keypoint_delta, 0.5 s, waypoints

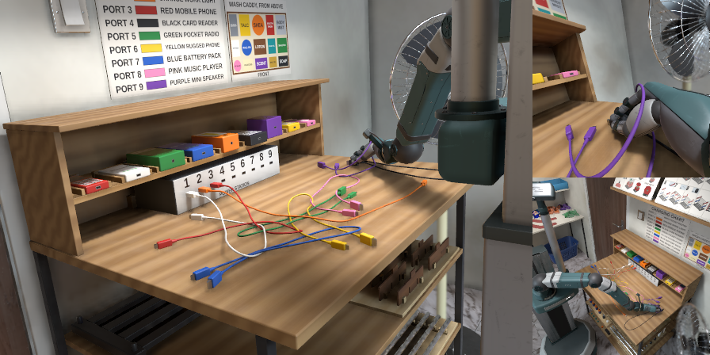R 237 318 1350, -66 53 54, 48 -26 84, 0, tips 15 40 123, 24 50 125, 6 57 125. Base. Camera 1117, -2 25 97, 100 8 0

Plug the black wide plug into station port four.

R499473500500501500500501500t501510496i498494497m500494497 B500500500
